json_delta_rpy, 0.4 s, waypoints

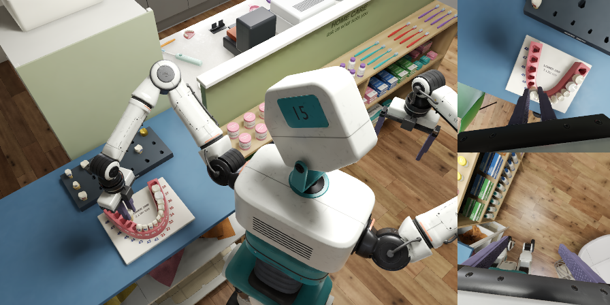R 412 -154 293, 0 0 -100, 0 -100 0, 128. L -165 491 150, 1 0 -100, 98 21 1, 21. Base. Camera -471 -140 1235, 50 35 -79, 54 -84 -4

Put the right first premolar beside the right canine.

{"right": {"position": {"x": 0.3, "y": -0.4, "z": -0.1}}, "left": {"position": {"x": -7.7, "y": -2.0, "z": -1.0}, "rotation": {"roll": 0.1, "pitch": 0.5, "yaw": -1.5}, "grip": 0.00}}
